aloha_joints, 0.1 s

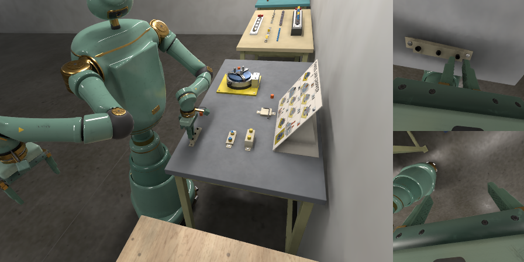R joints 83 17 77 118 38 139 -7, 162 -580 274, 0 0 -100, 0 -100 0, 110. L joints 48 15 -76 108 92 -126 137, 322 13 51, 0 -1 -100, 18 -98 1, 17. Torso joints 418. Base. Camera 844 -730 805, -43 65 -63, 87 48 -10
[0.837, 0.266, -1.328, 1.882, 1.604, -2.193, 2.391, 0.15, 1.452, 0.301, 1.351, 2.056, 0.671, 2.430, -0.123, 1.00, 0.418, 0.000, 0.000, 0.000]

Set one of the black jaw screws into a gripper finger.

[0.816, 0.270, -1.327, 1.857, 1.563, -2.170, 2.351, 0.15, 1.452, 0.302, 1.351, 2.055, 0.671, 2.430, -0.122, 1.00, 0.418, 0.000, 0.000, 0.000]
